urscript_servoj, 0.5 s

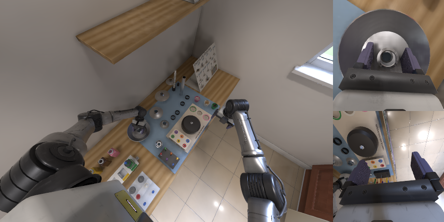R joints 58 5 -58 57 49 -93 41, 628 -45 1082, 0 0 -100, 0 -100 0, 94. L joints 13 45 -46 69 75 -89 31, 278 396 843, -59 -26 -77, -39 92 0, 63. Torso joints 663. Base. Camera 209 41 1713, 36 30 -88, 64 -77 0
servoj([1.0176, 0.0932, -1.0195, 0.9941, 0.8499, -1.6242, 0.7221]) # right
rq_move(0) # right
servoj([0.2262, 0.7920, -0.8001, 1.2100, 1.3076, -1.5546, 0.5408]) # left
rq_move(84) # left
set_torso([0.663])
set_base([0.000, 0.000, 0.0000])

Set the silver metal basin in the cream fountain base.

servoj([0.2273, 0.7911, -0.8016, 1.2086, 1.3051, -1.5574, 0.5446]) # left
rq_move(193) # left
